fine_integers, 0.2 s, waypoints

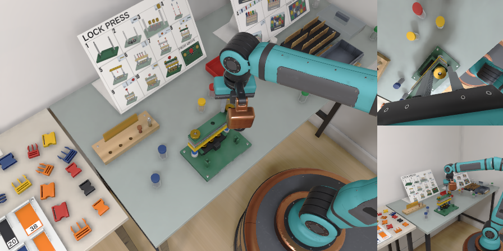R 469 -38 151, 1 0 -100, -84 -54 -1, 36. Camera 304 525 949, 26 -47 -84, -88 -48 0
46856,-3762,15052,-27555,14990,-58,3563

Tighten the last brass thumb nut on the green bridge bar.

46846,-3724,15026,-30770,6419,54,3563
